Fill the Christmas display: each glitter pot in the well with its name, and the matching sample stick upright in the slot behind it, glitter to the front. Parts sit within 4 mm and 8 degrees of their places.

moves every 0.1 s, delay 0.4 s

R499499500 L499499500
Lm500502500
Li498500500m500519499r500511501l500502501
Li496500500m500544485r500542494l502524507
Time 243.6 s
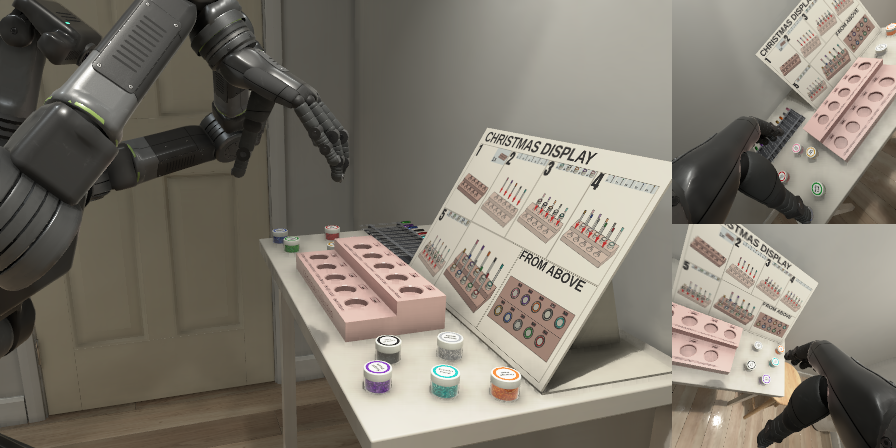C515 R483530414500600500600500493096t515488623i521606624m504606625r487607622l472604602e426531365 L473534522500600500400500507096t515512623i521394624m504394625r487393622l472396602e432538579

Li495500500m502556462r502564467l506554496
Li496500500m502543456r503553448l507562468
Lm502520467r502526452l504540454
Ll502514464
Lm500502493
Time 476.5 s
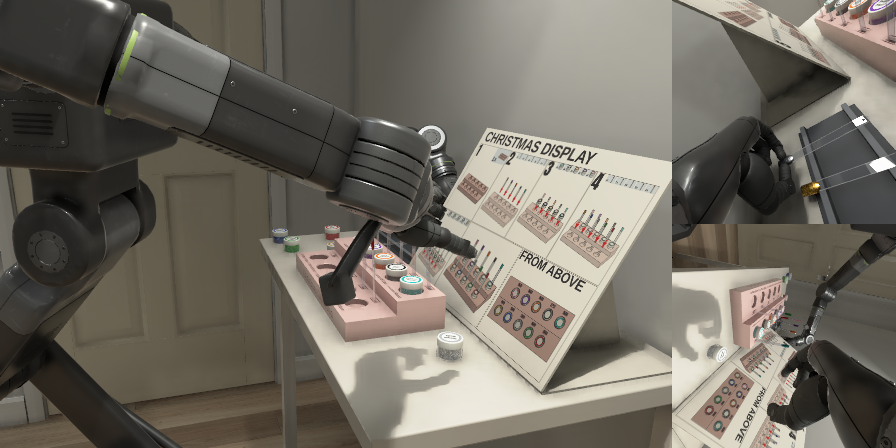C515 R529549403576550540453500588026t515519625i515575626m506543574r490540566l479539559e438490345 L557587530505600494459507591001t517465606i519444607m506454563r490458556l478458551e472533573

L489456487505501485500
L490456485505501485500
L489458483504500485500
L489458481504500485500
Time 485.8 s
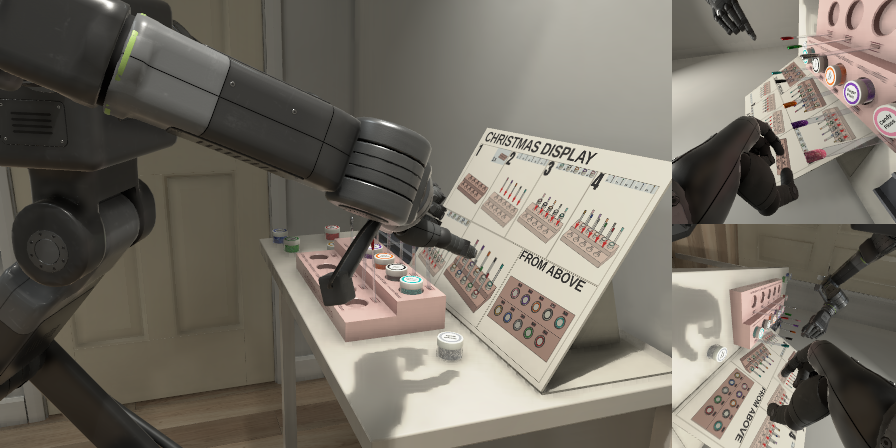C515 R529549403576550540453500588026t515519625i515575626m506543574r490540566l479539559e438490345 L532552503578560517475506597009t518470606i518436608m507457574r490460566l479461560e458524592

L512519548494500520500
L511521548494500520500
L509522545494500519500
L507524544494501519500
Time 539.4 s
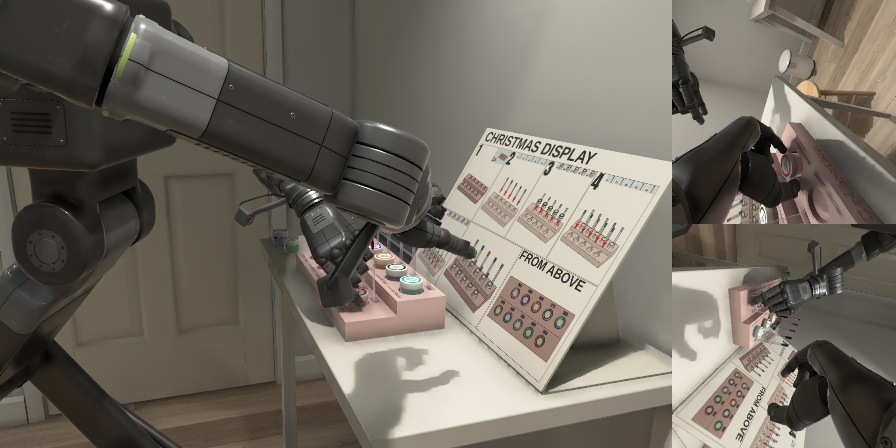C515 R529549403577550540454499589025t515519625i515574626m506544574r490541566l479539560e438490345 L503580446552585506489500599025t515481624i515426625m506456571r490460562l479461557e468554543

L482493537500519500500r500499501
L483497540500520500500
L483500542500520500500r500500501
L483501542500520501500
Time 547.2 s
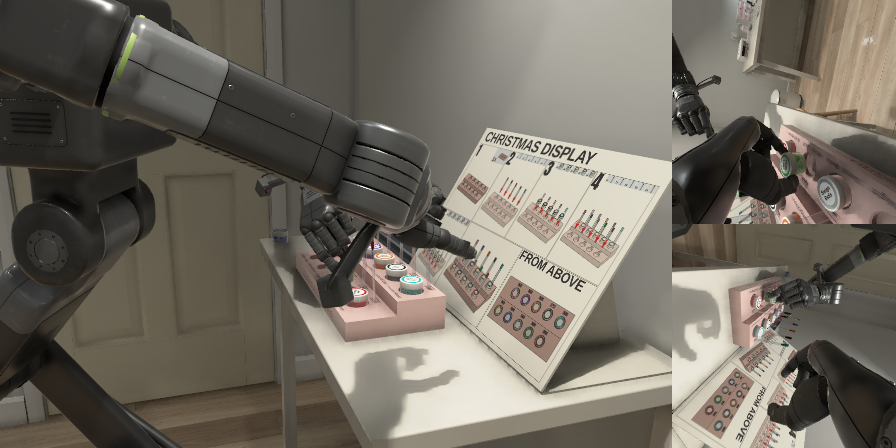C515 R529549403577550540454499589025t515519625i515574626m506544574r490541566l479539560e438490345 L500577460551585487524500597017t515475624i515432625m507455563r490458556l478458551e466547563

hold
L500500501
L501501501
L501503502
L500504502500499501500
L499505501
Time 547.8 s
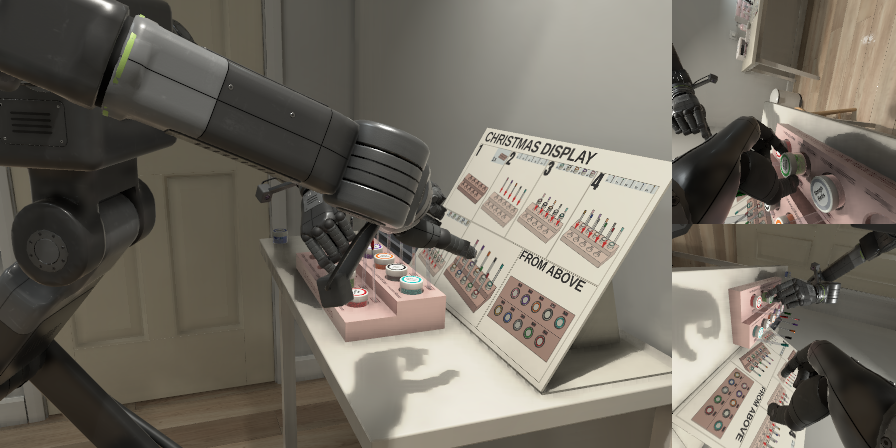C515 R529549403577550540454499589025t515519625i515574626m506544574r490541566l479539560e438490345 L500578460551585487524500597017t515475624i515432625m507455563r490458556l478458551e466548563

L499505501500500500500
L499505501
L499504501
L499503501
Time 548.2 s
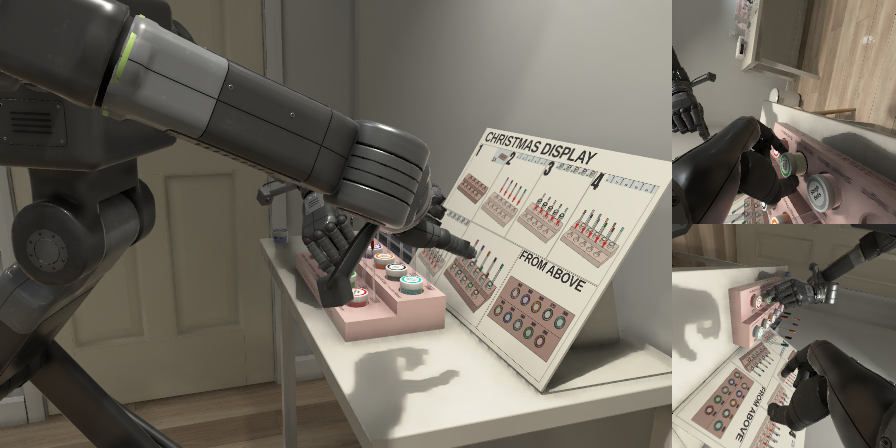C515 R529549403577550540454499589025t515519625i515574626m506544574r490541566l479539560e438490345 L500580460551585488523500597017t515475624i515432625m507455563r490458556l478458551e465548563

hold
L499499501
hold
hold
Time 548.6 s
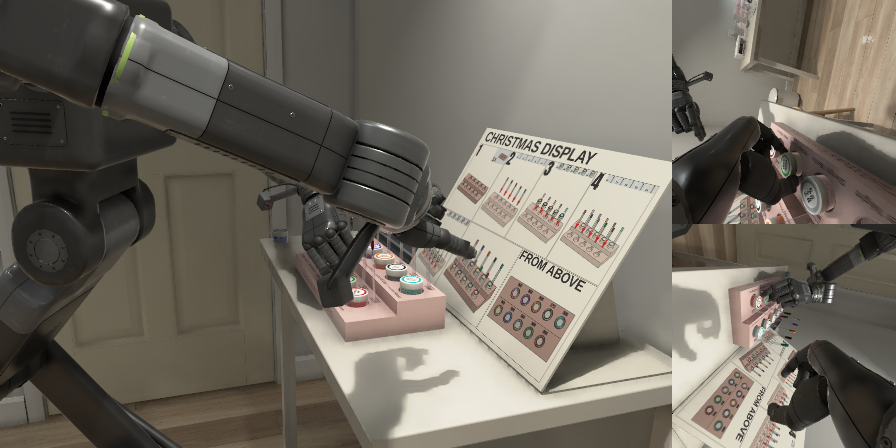C515 R529549403577550540454499589025t515519625i515574626m506544574r490541566l479539560e438490345 L500582460551585488524500597017t515475624i515432625m507455563r490458556l478458551e464549563

L500499501
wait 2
Lt502490498i501509498r500499500
Lt500496499i500504499
Lt500501500i500499500r500501500
Li500499500r500501500
Lt500502500i501498500
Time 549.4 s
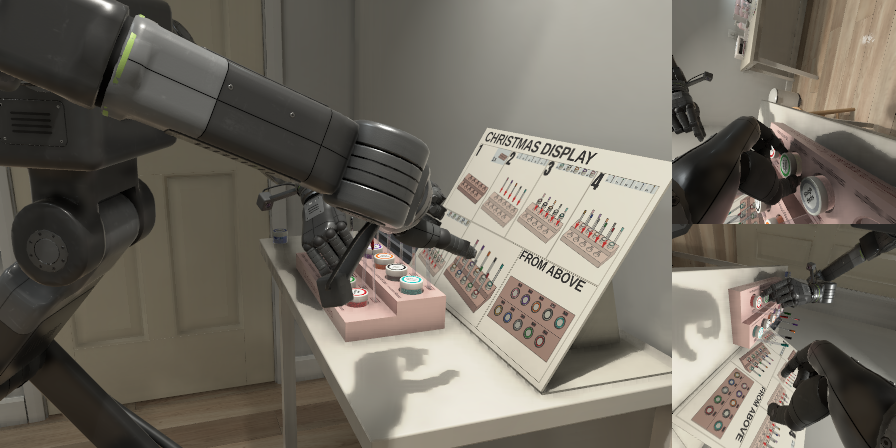C515 R529549403577550540454499589025t515519625i515574626m506544574r490541566l479539560e438490345 L500582460551585488524500597017t515475624i515432625m507455563r490458556l478458551e464549563

Lt500502500i500498500
Lt500503500i500497500
Lt500503500m500500502r500500501l500501501
Lm500501506r500502503l501503503
Li500499500r500501506l500501504
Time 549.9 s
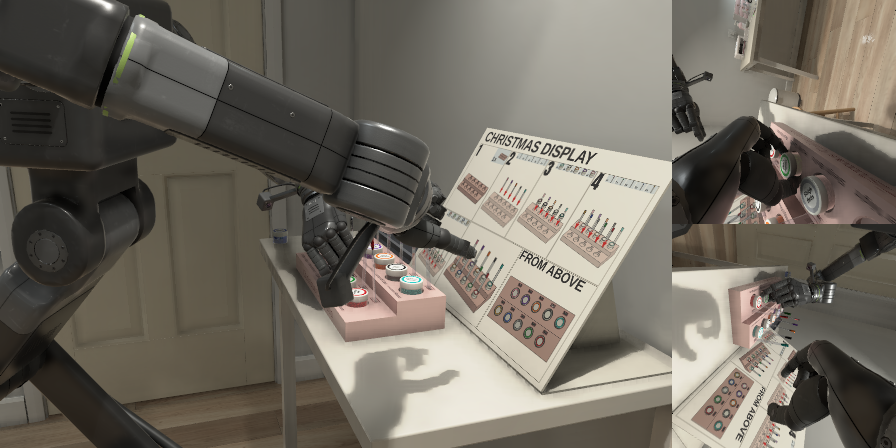C515 R529549403577550540454499589025t515519625i515574626m506544574r490541566l479539560e438490345 L500582460551585488524500597021t515478624i516429625m507455563r490458556l478458551e464549563

Lm500500506r500501504l500501503
L498495501i500499500m500500506r500500503l500500506
L496490502t501503500i500497500r500500502
L493484504r500500502
L489481507t500502500r500500502
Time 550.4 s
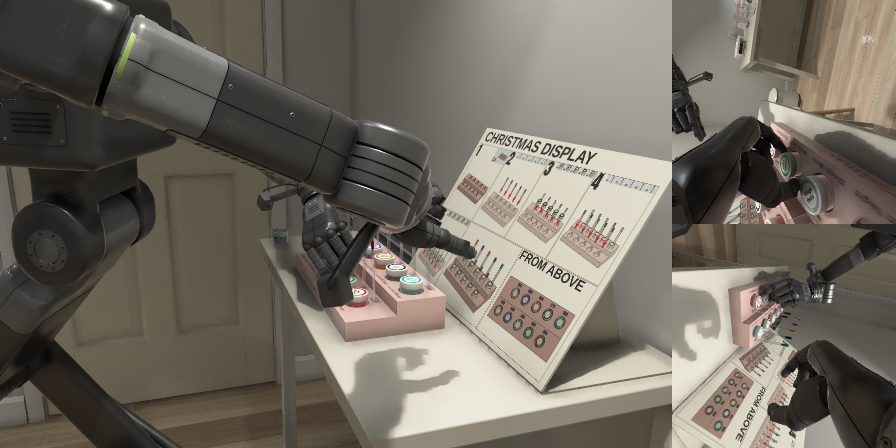C515 R529549403577550540454499589025t515519625i515574626m506544574r490541566l479539560e438490345 L500582460551585488524500597024t515480624i515426625m507456569r490460561l478460554e464549563

L484483514m500500501r500500502
L482490524r500500502
L483497535r500500502e483487535
L484503543e477481544
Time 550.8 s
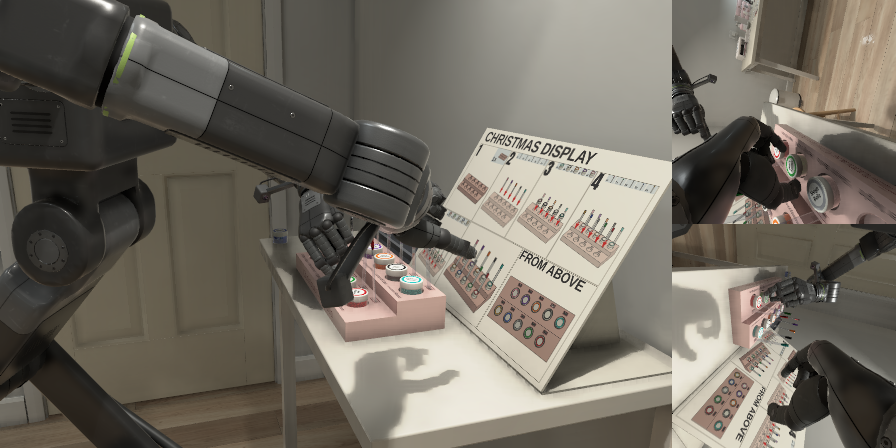C515 R529549403577550540454499589025t515519625i515574626m506544574r490541566l479539560e438490345 L498577461551585488524500597028t515483624i515424625m507456573r490460563l478461559e465548563

L484507549e471474550
L486508552e468468550
L489507554e468459548
L491505554e469451544
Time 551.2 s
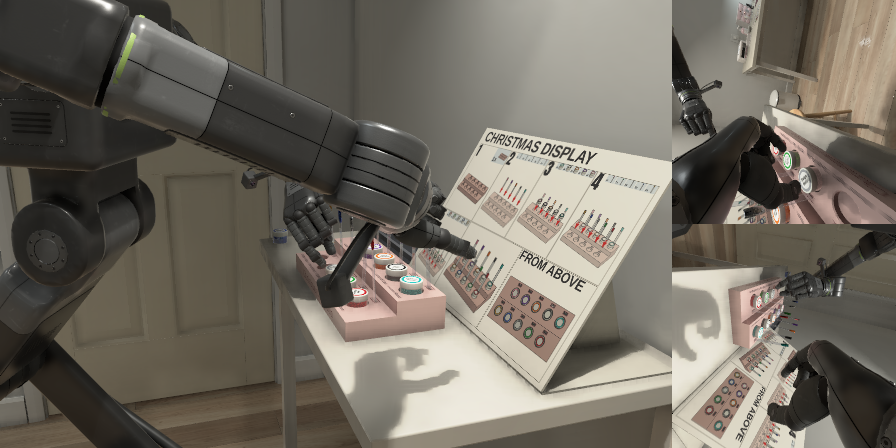C515 R529549403577550540454499589025t515519625i515574626m506544574r490541566l479539560e438490345 L490575474551585488524500597028t515483624i515423625m507456574r490460566l478460559e458543578

L495502554e471445538
L498501553e475443530
L504502551
L511501544
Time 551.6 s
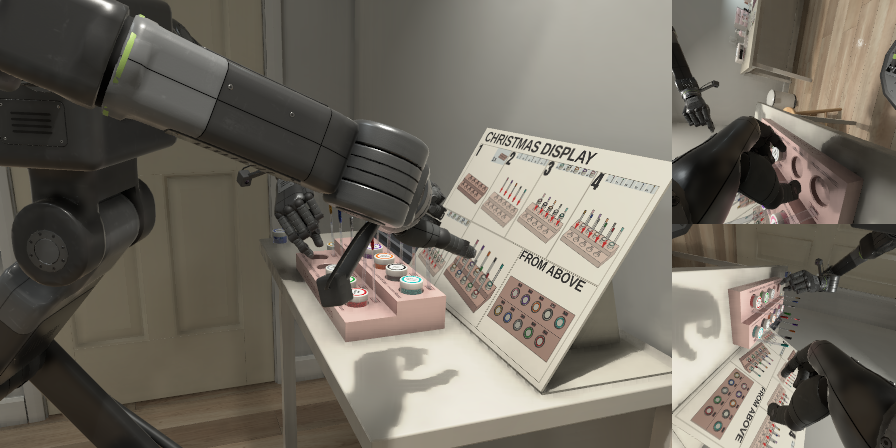C515 R528549403577550540454499589025t515519625i515574626m506544574r490541566l479539560e438490345 L485578496551585488524500597028t515483624i515423625m507456574r490460566l478460559e444527597

L518503533
L522505524
L520506513
L516505505
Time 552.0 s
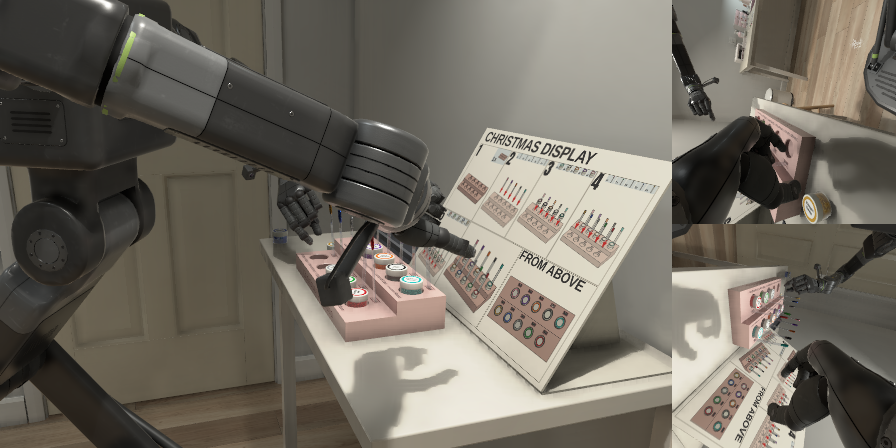C515 R528549403577550540454499589025t515519625i515574626m506544574r490541566l479539560e438490345 L487578516551585488524500597028t515483624i515423625m507456574r490460566l478460559e435506607

L509502501
L503500500
hold
hold
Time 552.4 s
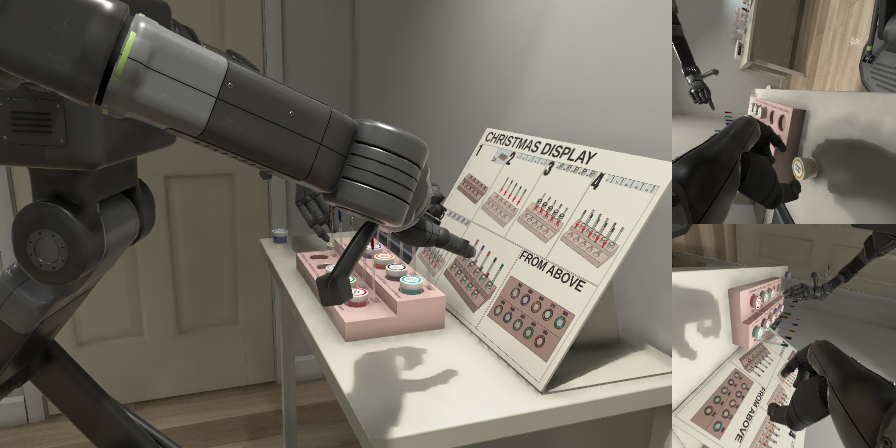C515 R529549403577550540454499589025t515519625i515574626m506544574r490541566l479539560e438490345 L495581523551585487523500597028t515483624i515423625m507456574r490460566l478460559e436505607

L499504499
L499509499
L499511500
L500511500t500498500i500502500
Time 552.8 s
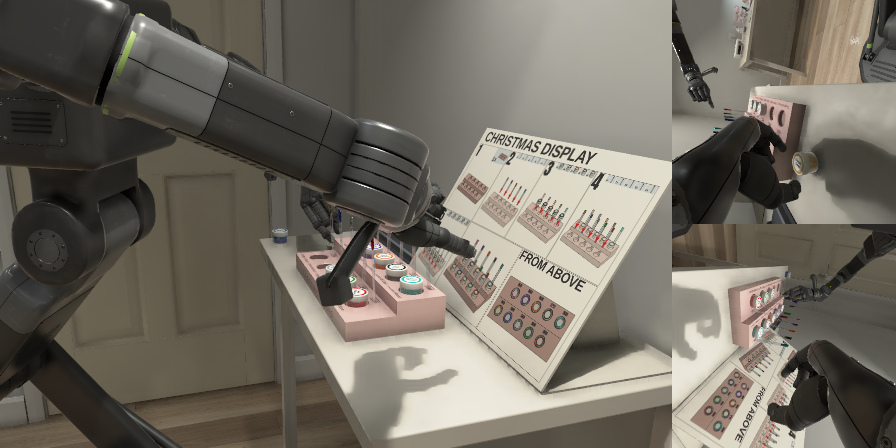C515 R528549403577550540454499589025t515519625i515574626m506544574r490541566l479539560e438490345 L495581523551585488523500597028t515483624i515423625m507456574r490460566l478460559e436506607

L500508500t500496500i500504500m500500499
L500505500t500499500i500502500m499500500
L500502500t500496500i500503500
Lt500501500i500499500
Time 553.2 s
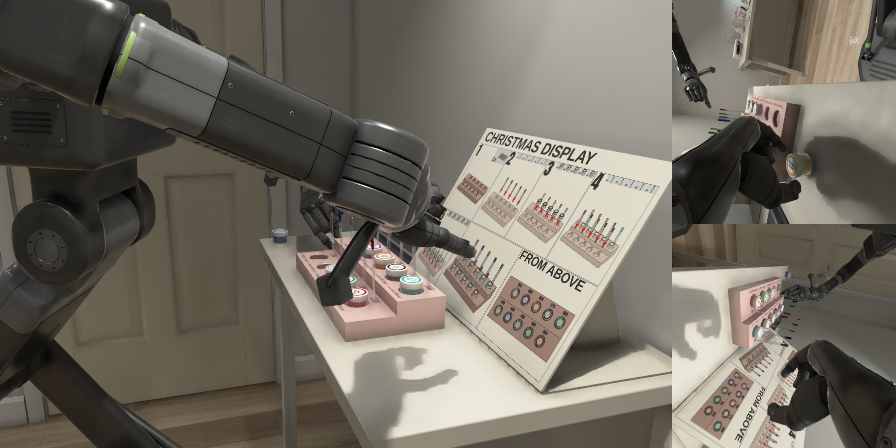C515 R529549403577550540454499589025t515519625i515574626m506544574r490541566l479539560e438490345 L495585523551585488523500597028t515483624i515424625m507456574r490460566l478460559e437508606

hold
Lt500499500i500502500
Lt500496500i500504500
hold
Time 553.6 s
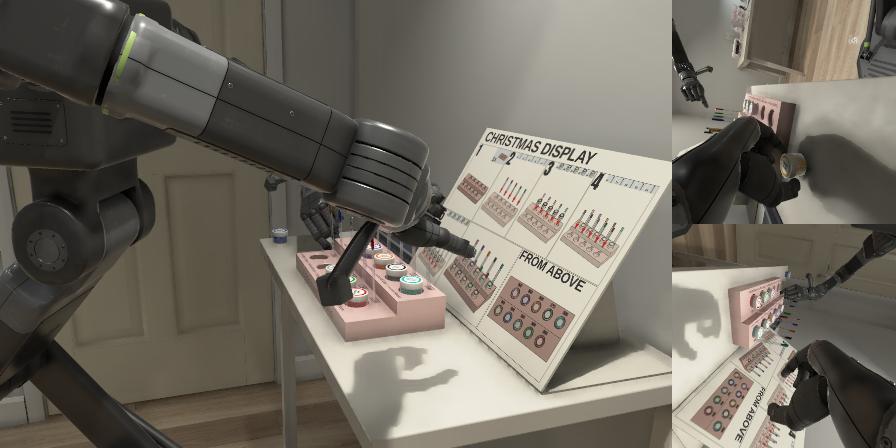C515 R529549403577550540454499589025t515519625i515574626m506544574r490541566l479539560e438490345 L495587523551585488524500597023t515480624i515427625m506456574r490460566l478460559e437509606

Lt500496500i499504500
Lt500496500i499504500
Li500505500
Lt500499500i500503500
Lt500494498i501507498m501500498r500500499l501500499
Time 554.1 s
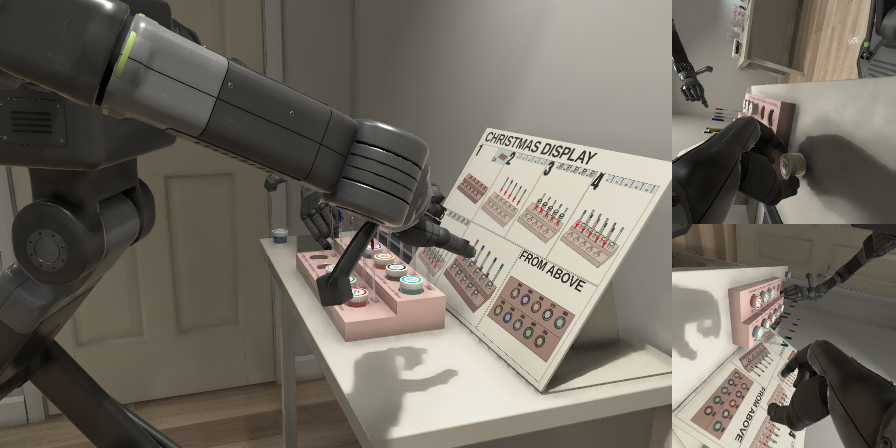C515 R529549403577550540454499589025t515519625i515574626m506544574r490541566l479539560e438490345 L495587523551585488523500597020t515477624i516429625m506457574r490460566l478460559e437509606

Lt501489497i502512497m501500497r500500497l501500497
Lt501488497
Lt501487497i501512497m500500497r500500497
L500495500m500500497r500500497l500500498
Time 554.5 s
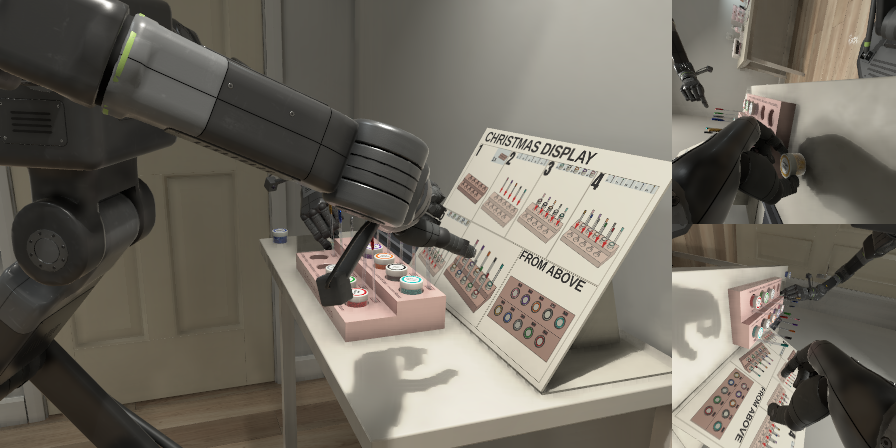C515 R529549403577550540454499589025t515519625i515574626m506544574r490541566l479539560e438490345 L495587523551585488523500597018t515476624i515430626m506457574r490460566l478460559e437509606

L499490500m500500497l500500498
L495483499500502500500m500500497r500500497l500499498
L490479497500505500500
L484476492500508500500m500500497r500499497l500499498
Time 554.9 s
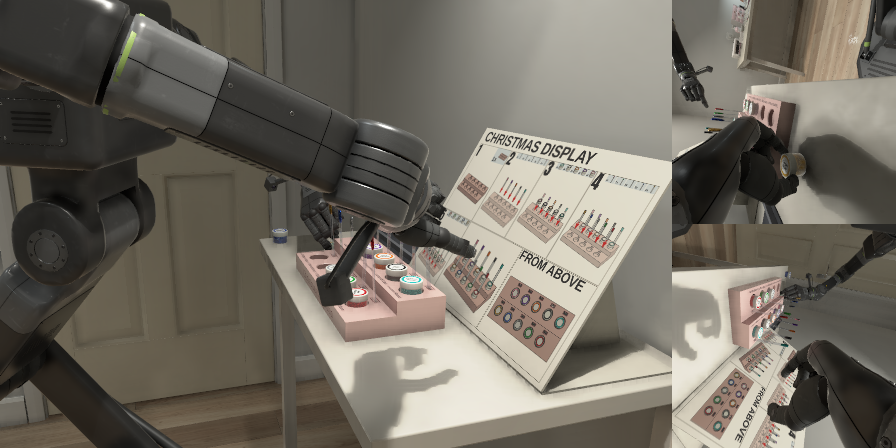C515 R529549403577550540454499589025t515519625i515574626m506544574r490541566l479539560e438490345 L495587523551585488523500597016t515475624i515431625m507457570r490460562l479460556e437509606

L479477485500511500500
L480480475500513500500m500500497l500499498
L485485466500514500500m500499498r499499498l500499498
L494492463500514500500
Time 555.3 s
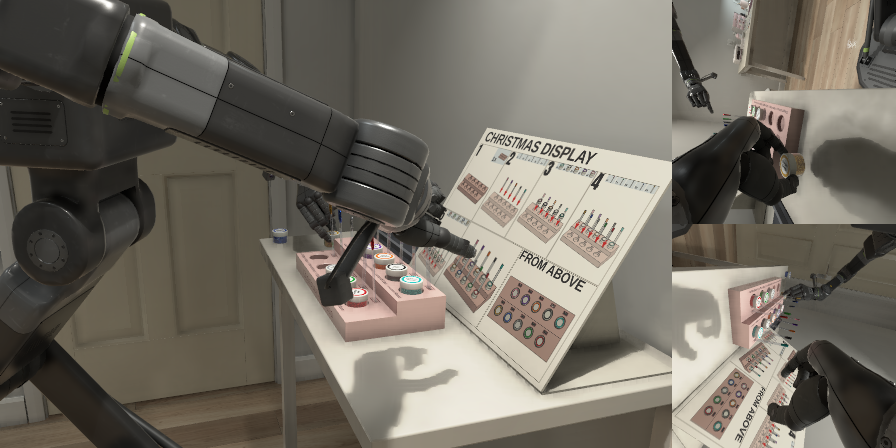C515 R529549403577550540454499589025t515519625i515574626m506544574r490541566l479539560e438490345 L492578521550585485529500596016t515475624i515432625m507456567r490460559l479459554e435504607

L501499465500513500500
L506507475500509500500m500499499r500498499
L506512485499505501500
L504512493
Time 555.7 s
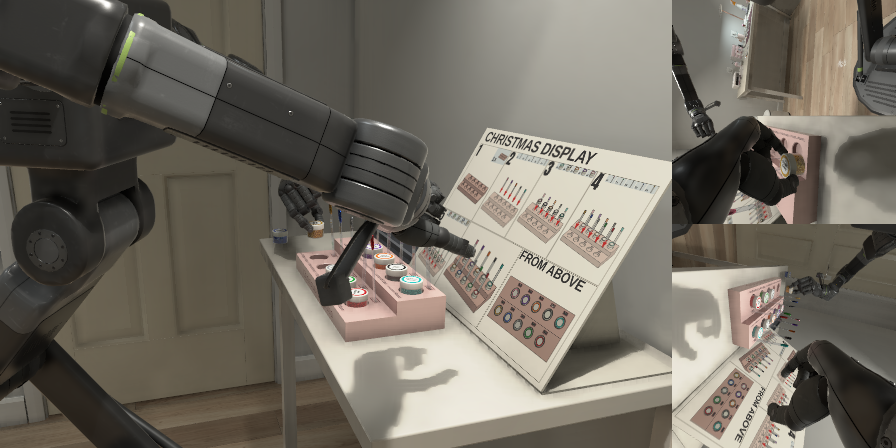C515 R528549403577550540454499589025t515519625i515574626m506544574r490541566l479539560e438490345 L485572508546585475547500588017t515475624i515432625m507456564r490459557l478458551e440510605

L501510498500501500500
hold
L499501501
hold
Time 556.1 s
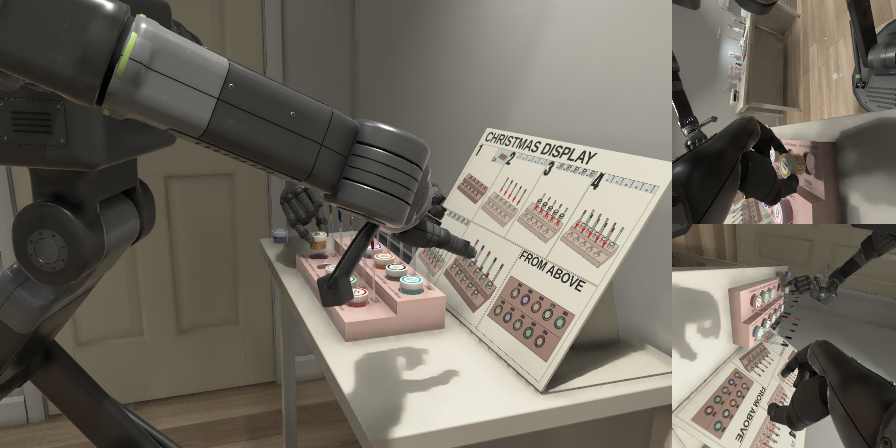C515 R529549403577550540454499589025t515519625i515574626m506544574r490541566l479539560e438490345 L488576500543585471555501583017t515475624i515432625m507455563r490457556l478458551e446520600

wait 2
L500501500
L500502500
L500503500
L500504501
L499505501
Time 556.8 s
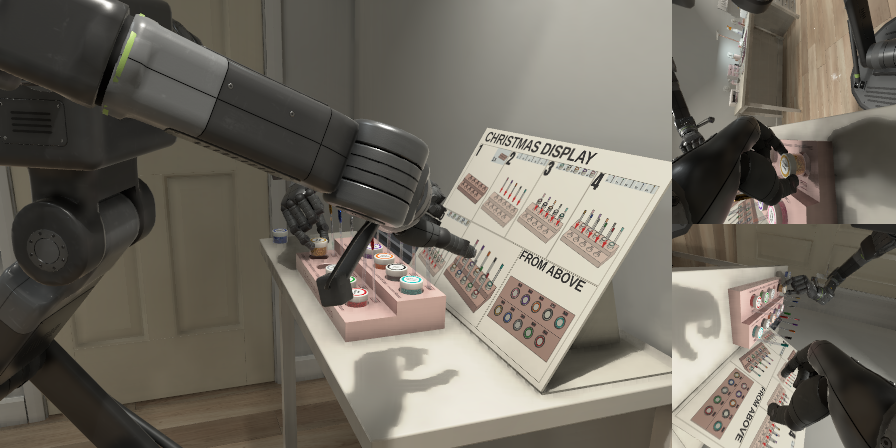C515 R529549403577550540454499589025t515519625i515574626m506544574r490541566l479539560e438490345 L488578501543585471556500583017t515475624i515432625m507455563r490457556l478458551e446520599

L499505500
L500505500
L500505500
L500503500
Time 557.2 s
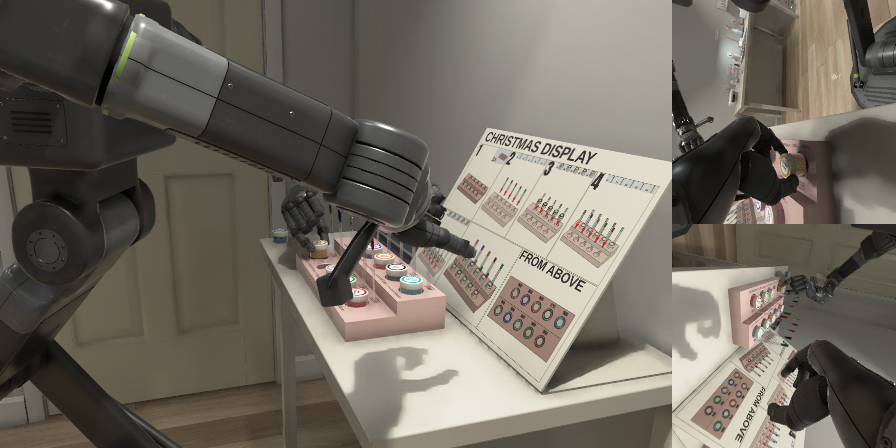C515 R529549403577550540454499589025t515519625i515574626m506544574r490541566l479539560e438490345 L488580501543585471556500583017t515475624i515432625m507455563r490457556l478458551e446521599

hold
L500499500
hold
hold
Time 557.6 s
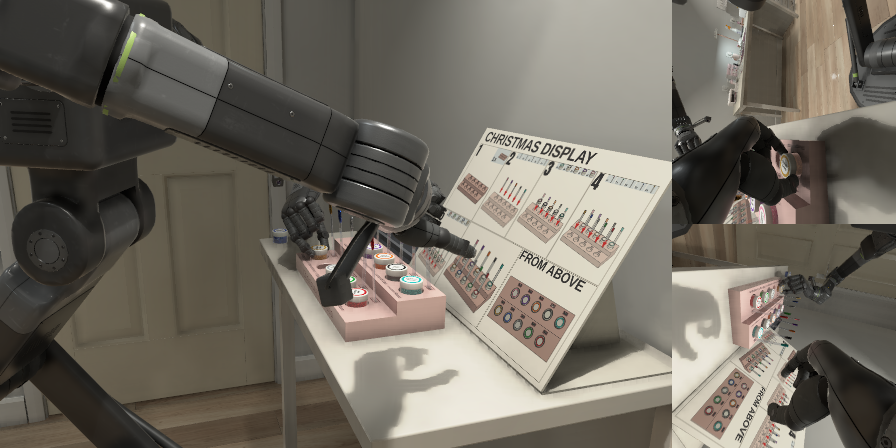C515 R529549403577550540454499589025t515519625i515574626m506544574r490541566l479539560e438490345 L488582501544585471555500583017t515475624i515432625m507455563r490457556l478458551e446522599

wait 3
Lt500493499i501507499
Lt500499500i500501500
Lt500501500i500499500
Lt500501500i500499500
Lt500502500i500498500
Lt500502500i500497500
Lt500503500
Li500498500m500501503r500502502l500501502
Li500498500m500502507r500501504l501502503
Lm500502507r500503505l501502506
L499498501m500501507r500501506l500500504
